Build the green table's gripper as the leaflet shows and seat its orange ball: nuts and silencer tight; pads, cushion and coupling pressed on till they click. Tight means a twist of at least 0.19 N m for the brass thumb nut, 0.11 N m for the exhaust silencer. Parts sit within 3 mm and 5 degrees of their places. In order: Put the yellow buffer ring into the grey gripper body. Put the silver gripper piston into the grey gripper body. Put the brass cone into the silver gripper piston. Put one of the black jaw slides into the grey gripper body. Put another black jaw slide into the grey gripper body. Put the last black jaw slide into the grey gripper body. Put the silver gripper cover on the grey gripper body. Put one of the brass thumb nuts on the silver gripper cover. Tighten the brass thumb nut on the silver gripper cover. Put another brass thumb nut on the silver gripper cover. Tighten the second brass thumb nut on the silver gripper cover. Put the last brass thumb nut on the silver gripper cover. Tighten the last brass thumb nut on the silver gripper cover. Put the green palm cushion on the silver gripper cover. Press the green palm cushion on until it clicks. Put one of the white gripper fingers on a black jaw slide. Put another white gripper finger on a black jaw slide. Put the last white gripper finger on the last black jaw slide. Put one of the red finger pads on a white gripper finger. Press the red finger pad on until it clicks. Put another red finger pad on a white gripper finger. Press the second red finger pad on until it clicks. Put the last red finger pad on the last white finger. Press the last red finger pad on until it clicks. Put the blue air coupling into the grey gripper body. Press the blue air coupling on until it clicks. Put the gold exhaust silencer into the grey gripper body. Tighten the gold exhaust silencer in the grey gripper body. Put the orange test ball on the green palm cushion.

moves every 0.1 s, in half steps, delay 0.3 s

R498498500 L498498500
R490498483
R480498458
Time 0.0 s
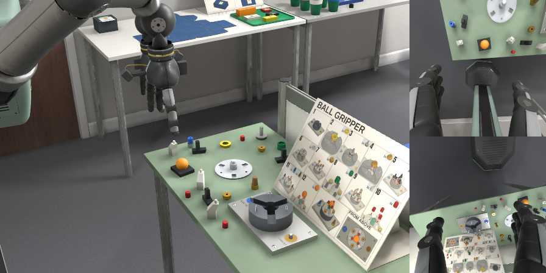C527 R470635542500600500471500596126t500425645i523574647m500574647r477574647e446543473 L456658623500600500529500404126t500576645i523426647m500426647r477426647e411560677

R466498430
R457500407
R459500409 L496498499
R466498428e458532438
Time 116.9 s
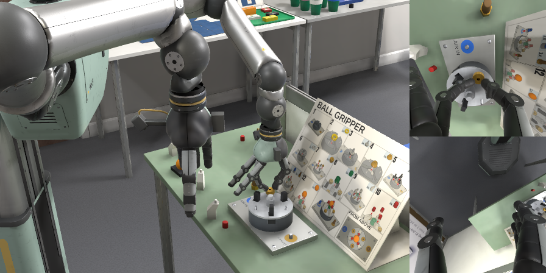C527 R488624448501600500506500600126t500425645i523574647m500574647r477574647e439543394 L535699558500600496599501515010t500515645i523397629m500487645r477398630e505585614

L498516504500616496500m500495502e503498492
L492510505502618496500m500505498e502504498
L490504503502618496500m500508496e502502498
L492500505500616496500m500508497e500502500
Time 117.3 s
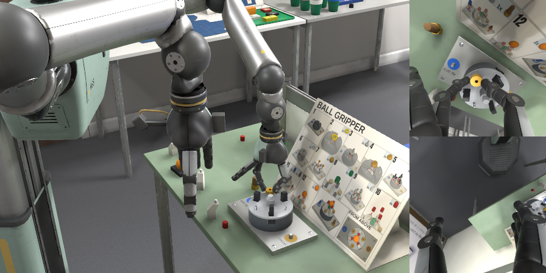C527 R489624448500600500506500600126t500425645i523574647m500574647r477574647e439543394 L536700558501600496575497434021t500516644i523397629m500477651r477398630e507580611

L494498503500616496500t500497499m500507496e500502500
L496498502500616496500t500496499m500508496e502498500
L496498502502610496500t500495499m500509496
L496486502500570498500t500494499e500492498
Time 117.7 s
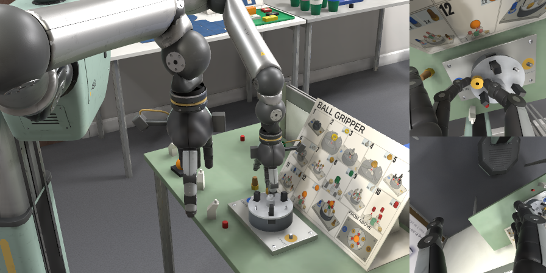C527 R488624448501600500506500600126t500425645i523574647m500574647r477574647e439543394 L536702558501600496498496400021t500519646i523397629m500481649r477398630e507580610

L496474504m500510497e494502519
L496478504500504498500t500493498m500511496
L496490502m500509497
L500498502500500500500t500500499m500499501
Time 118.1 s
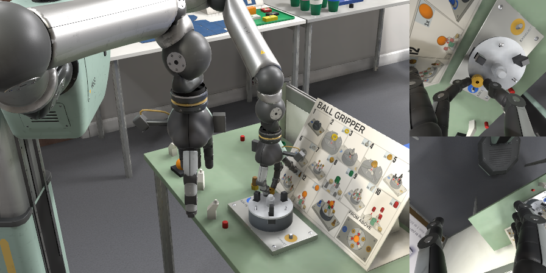C527 R489624448500600500506500600126t500425645i523574647m500574647r477574647e439543394 L535700558501600496439497421020t500519646i523397629m500481647r477398630e507578610

Lt500502500m500495502
L500500500500492500500m500495502
L498500500500456502500
L498500500500416504500
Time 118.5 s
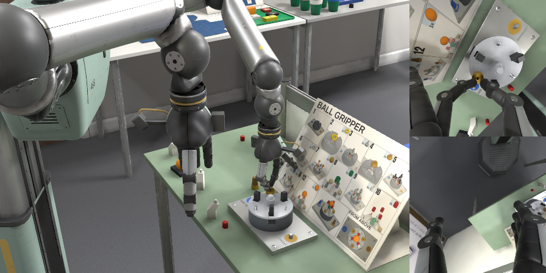C527 R488624448501600500506500600126t500425645i523574647m500574647r477574647e439543394 L535698559501600496439498421006t500514644i523397629m500490645r477398630e506578612

L500500500498398504500
L500500500498396504500
L498500502500394504500
L498500502500394504500
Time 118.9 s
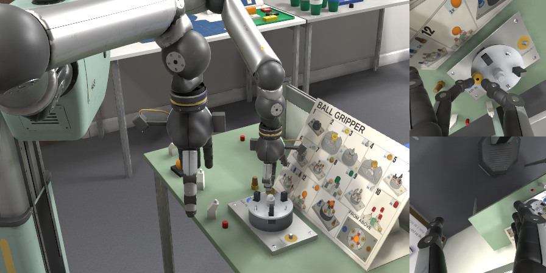C527 R488624448500600500506500600126t500425645i523574647m500574647r477574647e439543394 L536698558501600496478497402011t500515644i523397629m500486646r477398630e506581613

L498498500498394504500
L498498500500396504500e495522507
L496500500500396504500
L498500500500394502500
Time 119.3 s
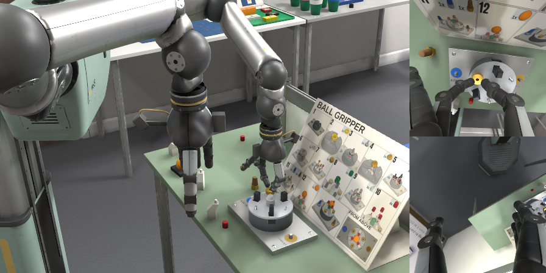C527 R489624448500600500506500600126t500425645i523574647m500574647r477574647e439543394 L536698558500600496556496417011t500515644i523397629m500486646r477398630e504588617

L498500502500394502500
L498498502500394504500
L498498502498394504500e498520498
L498500500498394504500
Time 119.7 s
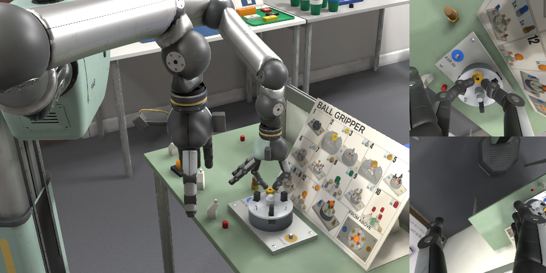C527 R489624448500600500506500600126t500425645i523574647m500574647r477574647e439543394 L536698558501600496599498483011t500515644i523397629m500486646r477398630e503593619

L498500500500396504500
L498500500500394504500
L498498500500394502500
L498498502500394502500e500498500
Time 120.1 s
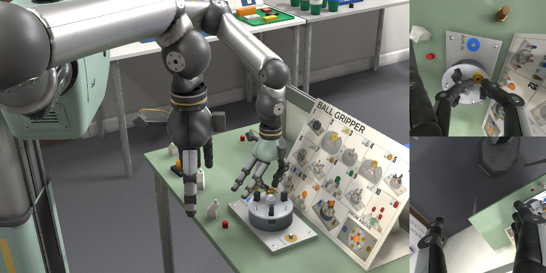C527 R489624448501600500506500600126t500425645i523574647m500574647r477574647e439543394 L536698558501600496580502560011t500515644i523397629m500486646r477398630e501598620

L498498502498396504500
L498498502498394504500e502498498
L496500502500394504500e502496498
L498498500500394504500
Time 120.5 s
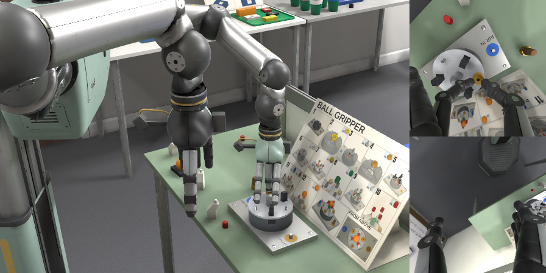C527 R489624448500600500506500600126t500425645i523574647m500574647r477574647e439543394 L536698558502600496512503599011t500515644i523397629m500486646r477398630e501601621

L498498500498394504500e502500496
L498500502498394504500
L498498502500396502500e504496496
L496502502500394504500
